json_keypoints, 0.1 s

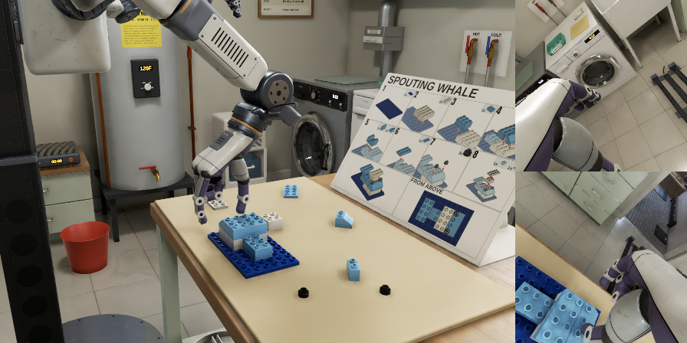R 206 -569 73, 4 0 -100, -100 -5 -4, 36, tips 15 13 124, 15 83 125, 6 43 74, -10 40 66, -22 39 59. L 560 255 399, 0 0 -100, -100 0 0, 96, tips 15 12 123, 21 -106 124, 4 -106 125, -13 -107 122, -28 -104 102. Base. Camera -78 -1262 390, 43 85 -31, 89 -45 0
{"right": {"points": [201.2, -568.2, 192.5, 233.7, -567.1, 73.7, 178.2, -570.0, 71.5], "thumb": [15.1, 12.5, 124.1], "index": [15.3, 83.2, 125.5], "middle": [5.7, 43.3, 74.1], "ring": [-10.0, 40.4, 65.9], "little": [-21.7, 39.4, 59.3]}, "left": {"points": [560.5, 254.7, 519.4, 502.4, 254.7, 399.4, 618.4, 254.9, 399.4], "thumb": [15.1, 12.0, 123.1], "index": [21.1, -105.7, 124.2], "middle": [4.0, -106.2, 125.3], "ring": [-12.5, -106.9, 121.5], "little": [-28.1, -104.4, 102.2]}, "base": [0.0, 0.0, 0.000]}

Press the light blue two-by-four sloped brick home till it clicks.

{"right": {"points": [251.6, -573.0, 201.2, 277.4, -568.0, 81.7, 230.8, -577.6, 80.7], "thumb": [15.4, 20.7, 123.2], "index": [15.7, 73.7, 124.5], "middle": [6.2, 43.5, 73.4], "ring": [-10.1, 40.4, 64.9], "little": [-21.1, 39.4, 58.3]}, "left": {"points": [560.6, 255.3, 519.3, 502.5, 255.3, 399.3, 618.5, 255.4, 399.3]}, "base": [-0.1, 0.0, 0.000]}
